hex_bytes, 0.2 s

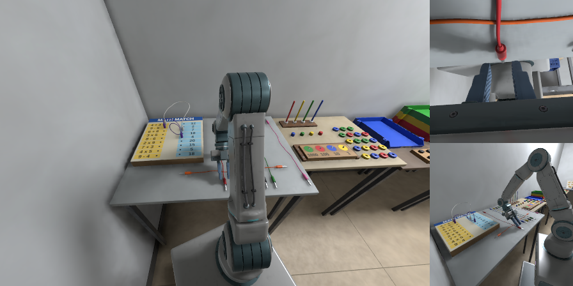R 43 550 369, 7 67 -74, 100 -1 8, 26. Base. Head -23 43. Camera 587, 0 68 73, 100 0 0

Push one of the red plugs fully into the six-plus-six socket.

86C80886A800800800C2D800800800800800
